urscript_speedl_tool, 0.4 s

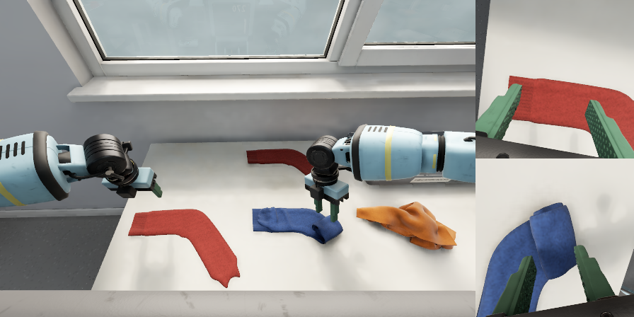R 272 543 265, 23 90 -38, 47 -44 -77, 43. L -280 499 307, 0 99 17, 100 0 0, 70. Base. Head 0 48. Camera 1378, 0 74 67, 100 0 0

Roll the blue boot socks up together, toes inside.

speedl(in_tool([0.000, 0.058, 0.008, 0.48, 0.01, 0.01]), a=5) # right
rq_move(149) # right
speedl(in_tool([0.000, 0.000, 0.000, 0.00, 0.00, 0.00]), a=5) # left
rq_move(92) # left
set_base([0.000, 0.000, 0.000])
set_head([0.00, 0.00])
